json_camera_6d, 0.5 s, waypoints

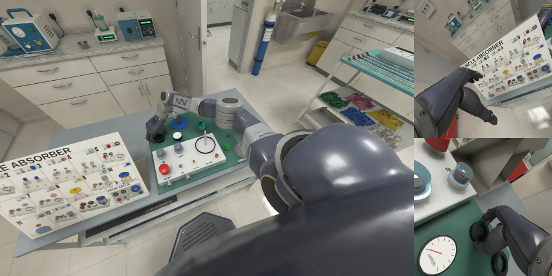R -259 -5 748, -9 51 86, -74 54 -40, 50, tips 15 15 124, 24 80 126, 6 80 125, -10 40 63, -21 40 56. L -464 198 252, 0 59 81, 50 70 -51, 96, tips 15 12 123, 21 -106 124, 4 -106 125, -13 -107 122, -28 -104 102. Base. Head -30 54. Camera 630, 0 -59 -81
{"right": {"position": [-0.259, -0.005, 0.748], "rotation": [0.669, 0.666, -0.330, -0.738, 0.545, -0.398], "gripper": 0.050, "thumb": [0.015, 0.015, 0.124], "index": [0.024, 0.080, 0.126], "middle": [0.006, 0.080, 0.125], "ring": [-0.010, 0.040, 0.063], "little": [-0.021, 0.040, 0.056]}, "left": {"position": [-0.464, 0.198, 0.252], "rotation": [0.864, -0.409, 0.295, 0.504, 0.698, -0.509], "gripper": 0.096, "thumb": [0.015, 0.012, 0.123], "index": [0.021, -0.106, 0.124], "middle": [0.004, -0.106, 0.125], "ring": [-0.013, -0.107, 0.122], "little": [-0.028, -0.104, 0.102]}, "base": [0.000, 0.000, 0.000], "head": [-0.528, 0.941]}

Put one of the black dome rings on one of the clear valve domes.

{"right": {"position": [-0.248, -0.018, 0.696], "rotation": [0.801, 0.546, -0.244, -0.590, 0.653, -0.475], "gripper": 0.035, "thumb": [0.016, 0.027, 0.123], "index": [0.024, 0.072, 0.125], "middle": [0.006, 0.073, 0.124], "ring": [-0.010, 0.041, 0.057], "little": [-0.021, 0.040, 0.053]}, "left": {"position": [-0.463, 0.198, 0.251], "rotation": [0.864, -0.408, 0.296, 0.504, 0.698, -0.508], "gripper": 0.096, "thumb": [0.015, 0.012, 0.123], "index": [0.021, -0.106, 0.124], "middle": [0.004, -0.106, 0.125], "ring": [-0.013, -0.107, 0.122], "little": [-0.028, -0.104, 0.102]}, "base": [0.000, 0.001, 0.000], "head": [-0.523, 0.941]}
